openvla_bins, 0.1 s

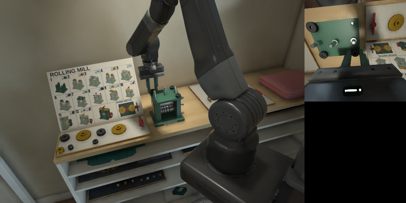R 1 -57 948, 8 83 55, -97 20 -16, 24. Camera 629, -9 -83 -55

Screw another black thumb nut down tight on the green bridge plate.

128 128 128 132 163 152 1
